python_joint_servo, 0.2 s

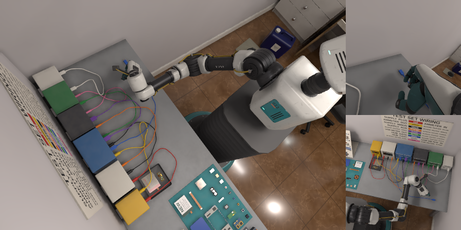R joints 10 40 85 -3 -109 143, 348 -617 62, 24 -35 -91, -83 -56 0, 15, tips 17 26 106, 18 68 108, 6 44 74, -10 40 65, -21 39 60. Torso joints 334. Base. Camera 665 -156 1118, -33 -11 -94, -74 64 18
arm.servo_j([0.168, 0.699, 1.491, -0.044, -1.899, 2.493])
arm.gripper.move(0.015)
arm.move_thumb(0.017, 0.026, 0.106)
arm.move_index(0.018, 0.068, 0.108)
arm.move_middle(0.006, 0.044, 0.074)
arm.move_ring(-0.010, 0.040, 0.065)
arm.move_little(-0.021, 0.039, 0.060)
torso.move(0.334)
base.move(0.000, 0.000, 0.000)

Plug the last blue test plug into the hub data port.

arm.servo_j([0.136, 0.759, 1.409, 0.065, -1.903, 2.644])
arm.move_thumb(0.017, 0.026, 0.107)
arm.move_middle(0.006, 0.044, 0.073)
arm.move_little(-0.021, 0.039, 0.059)
